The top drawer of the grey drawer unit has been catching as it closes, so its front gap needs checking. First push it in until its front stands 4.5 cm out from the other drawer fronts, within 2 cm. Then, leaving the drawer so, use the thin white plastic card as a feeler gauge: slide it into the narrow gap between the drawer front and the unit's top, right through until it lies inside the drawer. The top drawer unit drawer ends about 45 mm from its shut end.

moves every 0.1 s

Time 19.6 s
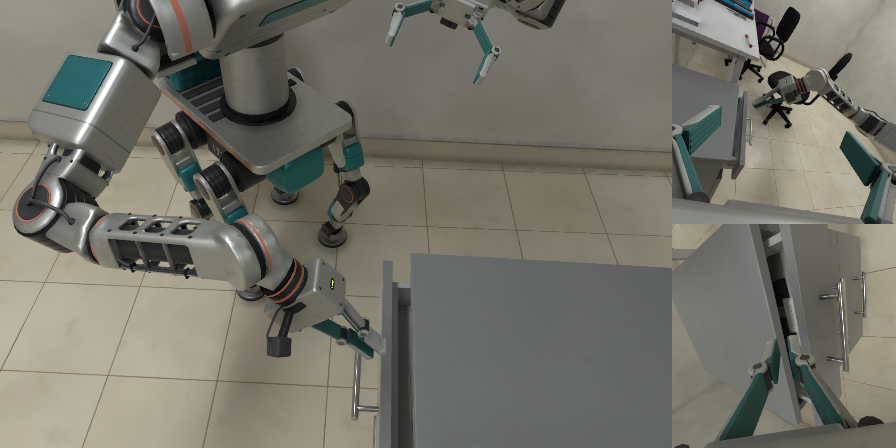C547 R513686362564576494424564504013e394652396 L539620453463529412408473529144e614648560

R484476501
R489484501
R494491500
R498497500
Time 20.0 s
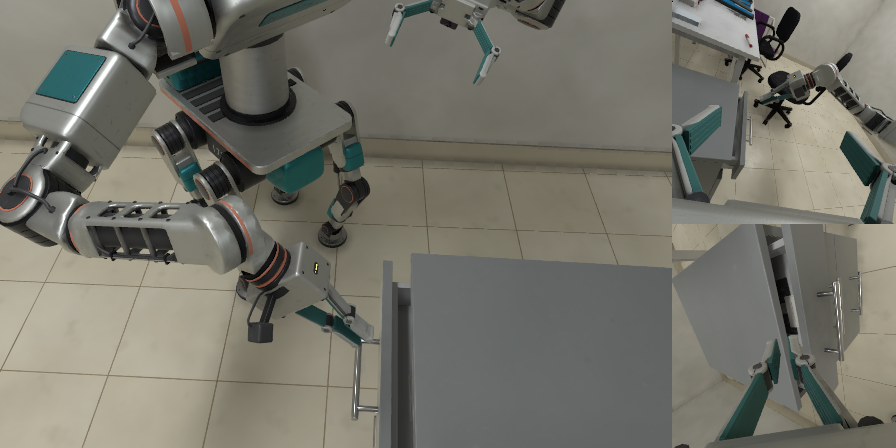C547 R509679363564577495424564505013e390649396 L540620453463529412408472529144e614648559

hold
hold
hold
hold
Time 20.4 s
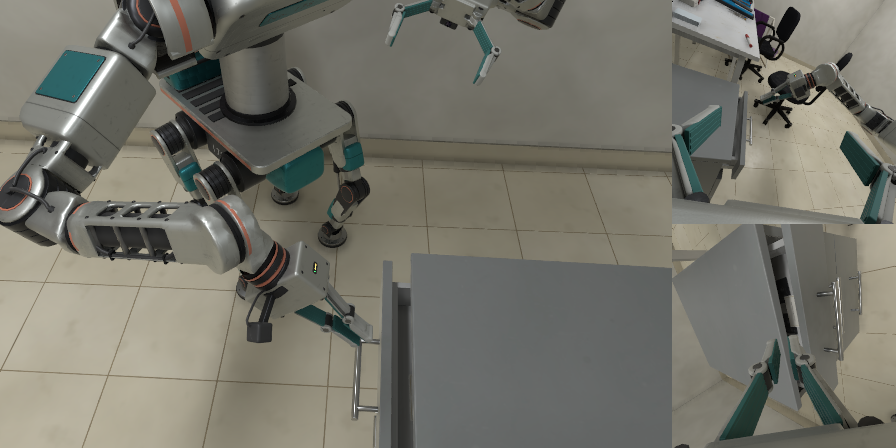C547 R509679363564577495424564505013e390648396 L539620453463529412408473529144e614648559

hold
hold
hold
hold
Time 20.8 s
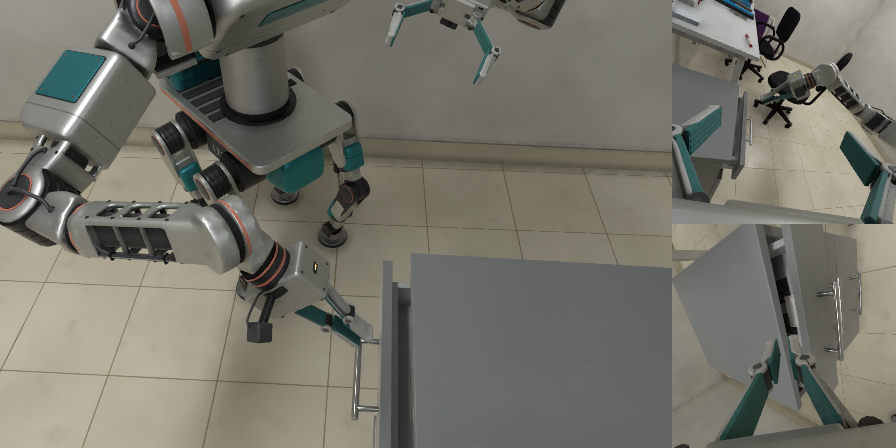C547 R509679362564577495424564504013e390648396 L539620453463529412408473529144e614648559

done
